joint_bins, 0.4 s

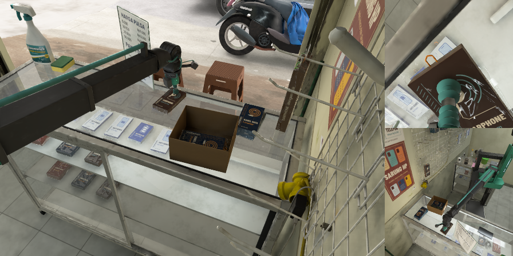R joints 32 86 224 247 0 -77 -163, 876 -521 925, 12 -8 -99, -76 -65 -4, 0. Torso joints 691. Camera -67 -646 1607, 73 4 -68, 7 -100 2

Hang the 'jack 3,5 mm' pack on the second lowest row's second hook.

128 126 129 128 128 130 128 0 128
